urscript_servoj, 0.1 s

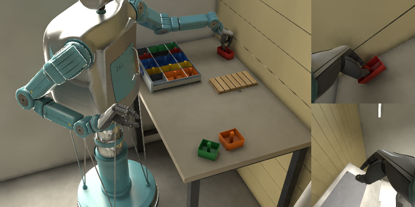R joints -48 -1 11 140 -5 35 15, 307 -268 291, 99 1 -11, 11 0 99, 11, tips 15 28 125, 15 65 126, 6 43 74. L joints 11 50 20 61 28 -56 26, 391 728 58, 1 0 -100, -57 -82 0, 0, tips 15 -37 124, 16 -60 125, 7 -44 72. Torso joints 356. Base. Camera 756 -1087 1107, -32 71 -62, 92 39 -3
servoj([-0.8323, -0.0200, 0.1996, 2.4364, -0.0799, 0.6028, 0.2686]) # right
rq_move(226) # right
set_thumb([0.015, 0.028, 0.125]) # right
set_index([0.015, 0.065, 0.126]) # right
set_middle([0.006, 0.043, 0.074]) # right
servoj([0.1956, 0.8732, 0.3469, 1.0669, 0.4842, -0.9767, 0.4568]) # left
rq_move(254) # left
set_thumb([0.015, -0.037, 0.124]) # left
set_index([0.016, -0.060, 0.125]) # left
set_middle([0.007, -0.044, 0.072]) # left
set_torso([0.356])
set_base([0.000, 0.000, 0.0000])

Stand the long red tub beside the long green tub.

rq_move(224) # right
set_index([0.015, 0.065, 0.125]) # right
set_middle([0.006, 0.043, 0.073]) # right
servoj([0.1917, 0.8765, 0.3507, 1.0768, 0.4862, -0.9854, 0.4589]) # left
rq_move(255) # left
set_thumb([0.016, -0.046, 0.121]) # left
set_index([0.017, -0.051, 0.122]) # left
set_middle([0.007, -0.044, 0.069]) # left
set_base([0.000, 0.000, -0.0004])
